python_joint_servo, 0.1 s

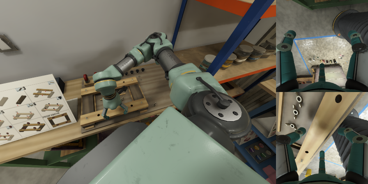R joints 86 37 -102 130 -132 97 88, 365 -139 84, 1 0 -100, -91 41 -1, 95, tips 0 -57 147, 48 28 146, -48 28 146. L joints -11 121 12 122 -90 88 -81, 347 396 281, 0 0 -100, 0 -100 0, 142, tips 0 82 147, 71 -41 147, -71 -41 147. Torso joints 435. Base. Head -42 52. Camera 81 -49 603, 45 -42 -79, -68 -74 0
right.servo_j([1.499, 0.649, -1.780, 2.261, -2.306, 1.698, 1.537])
right.gripper.move(0.095)
right.move_thumb(0.000, -0.057, 0.147)
right.move_index(0.048, 0.028, 0.146)
right.move_middle(-0.048, 0.028, 0.146)
left.servo_j([-0.186, 2.110, 0.204, 2.133, -1.565, 1.532, -1.416])
left.gripper.move(0.142)
left.move_thumb(0.000, 0.082, 0.147)
left.move_index(0.071, -0.041, 0.147)
left.move_middle(-0.071, -0.041, 0.147)
torso.move(0.435)
base.move(0.000, 0.000, 0.000)
head.move(-0.741, 0.908)

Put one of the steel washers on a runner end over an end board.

right.servo_j([1.507, 0.649, -1.774, 2.260, -2.295, 1.704, 1.531])
right.gripper.move(0.096)
